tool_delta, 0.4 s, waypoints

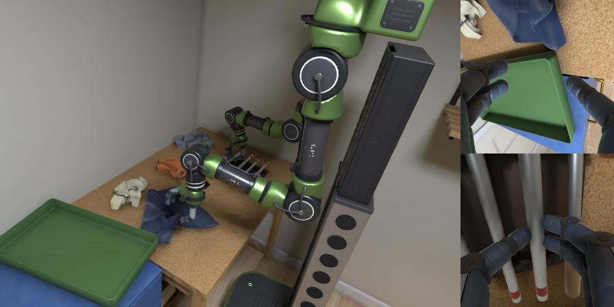R 125 861 1358, -16 98 10, -84 -19 50, 10, tips 0 -14 145, 12 13 147, -12 12 147. L -91 745 800, -42 88 24, 64 47 -61, 59, tips 0 39 145, 12 -38 147, -12 -38 147. Base. Camera 939, 7 52 85, 99 -13 0

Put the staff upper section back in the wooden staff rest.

R483497529506500500490t500517493i500488495m500487495 L500500500501500500501i500499500m500500500 B500500500
